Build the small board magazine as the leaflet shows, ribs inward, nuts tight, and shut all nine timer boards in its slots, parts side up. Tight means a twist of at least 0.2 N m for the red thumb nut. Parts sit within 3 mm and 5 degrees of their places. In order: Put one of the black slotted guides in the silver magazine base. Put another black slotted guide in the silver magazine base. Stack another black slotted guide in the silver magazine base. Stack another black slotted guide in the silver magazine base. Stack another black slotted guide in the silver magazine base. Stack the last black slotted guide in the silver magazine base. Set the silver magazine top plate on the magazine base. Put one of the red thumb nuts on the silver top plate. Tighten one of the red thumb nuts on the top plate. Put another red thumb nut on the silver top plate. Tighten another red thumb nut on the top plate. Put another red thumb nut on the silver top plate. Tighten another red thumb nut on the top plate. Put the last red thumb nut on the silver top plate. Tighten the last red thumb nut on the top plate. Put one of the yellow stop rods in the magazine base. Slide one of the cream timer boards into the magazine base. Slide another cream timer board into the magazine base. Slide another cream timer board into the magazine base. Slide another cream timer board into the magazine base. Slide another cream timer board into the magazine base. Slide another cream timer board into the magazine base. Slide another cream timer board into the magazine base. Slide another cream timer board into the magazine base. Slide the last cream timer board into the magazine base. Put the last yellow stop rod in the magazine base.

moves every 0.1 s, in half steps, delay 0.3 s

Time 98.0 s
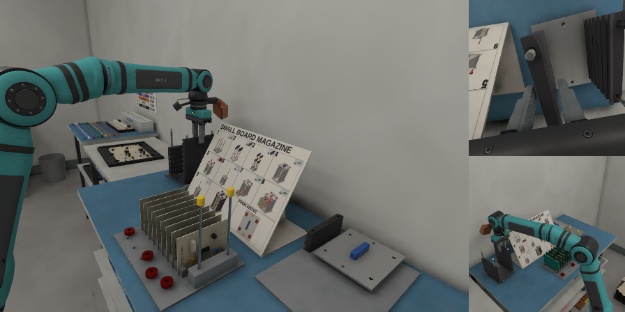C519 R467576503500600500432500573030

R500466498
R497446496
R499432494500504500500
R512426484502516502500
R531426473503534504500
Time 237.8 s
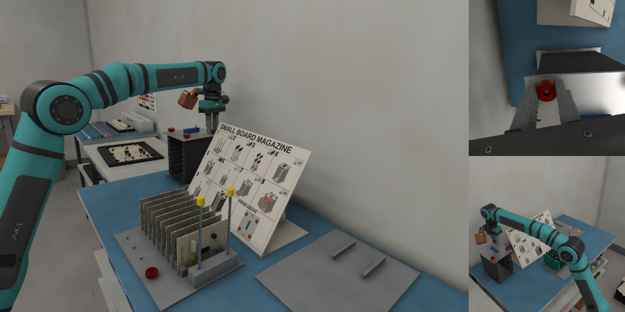C519 R479568514500600500426500433024

R498498498500590500500
R498498498500550500514
R498498498500518500510
hold
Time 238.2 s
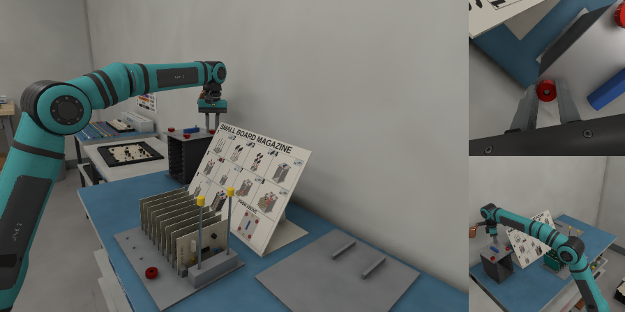C519 R479568514500600500400500497024

hold
R500496498
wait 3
R500498498500458500500
R500498498500416500500
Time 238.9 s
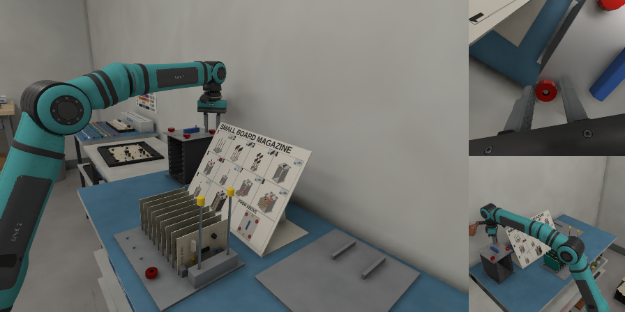C519 R479568514500600499400500505034

R498498498500382500500
R498496498500370502500
R498496498500368502500
R500498498500368502500
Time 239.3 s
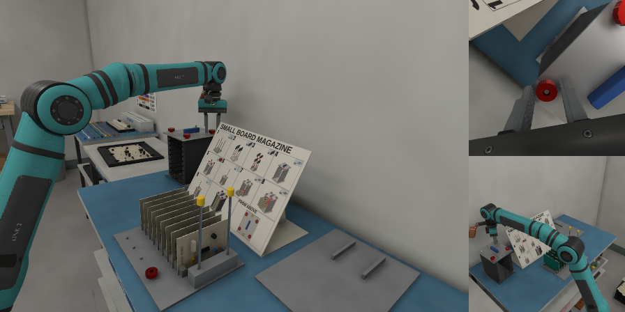C519 R479568514500600499405500469034

R500498498500368500500
R500498498500368500500
R500498498500366500500
R500498498500366500500
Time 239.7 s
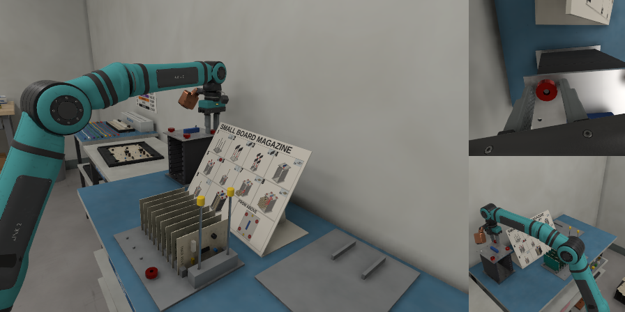C519 R479568514500600500453500412034

R500498498500368500500
R498496498500374500500
R498496498498410500500
R498498498498450500479
